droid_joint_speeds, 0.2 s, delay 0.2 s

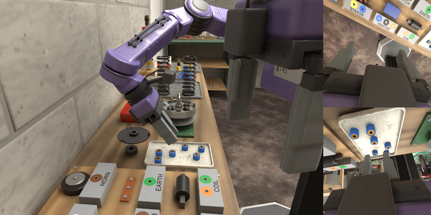R joints 105 0 53 57 9 -107 90, 479 23 66, -55 15 -82, -26 -96 1, 27. L joints 156 60 40 106 -23 -114 71, 451 330 241, 0 0 -100, 0 -100 0, 94. Torso joints 603. Base. Camera 592 517 352, -16 -91 -38, -98 18 -1

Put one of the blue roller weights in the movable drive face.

[-0.02, -0.02, -0.01, -0.04, 0.01, -0.01, -0.01, 0.71, -0.01, -0.01, 0.00, -0.01, 0.00, 0.00, 0.00, 0.00, 0.000, 0.000, 0.000, 0.00]
